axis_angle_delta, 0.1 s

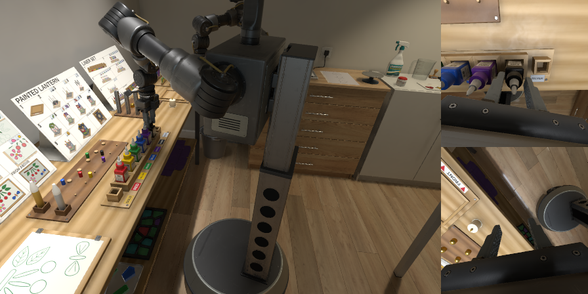R 416 -443 174, 0 0 -100, -98 18 0, 50. L 478 -25 97, 0 0 -100, -1 -100 0, 37. Base. Camera -164 882 668, 26 -80 -54, -94 -34 5

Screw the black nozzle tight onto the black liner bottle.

right position: 0.0 0.0 0.0
left position: -0.1 0.0 0.1; rotation: 0.01 0.00 1.00 2.0; gripper: 4.2
base: 0.0 0.0 0.0
